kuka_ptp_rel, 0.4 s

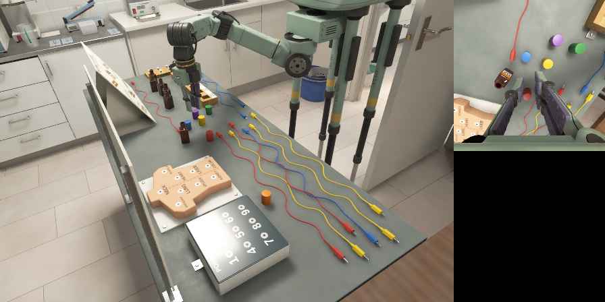R joints 46 114 -81 90 -66 98 121, 737 33 116, -1 0 -100, -95 -30 1, 20. Torso joints 568. Base. Camera 1055 929 611, -35 -72 -60, -87 48 -7

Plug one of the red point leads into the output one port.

PTP_REL {A1 -2.86, A2 -1.88, A3 -5.67, A4 -9.69, A5 -2.45, A6 -1.46, A7 4.51}
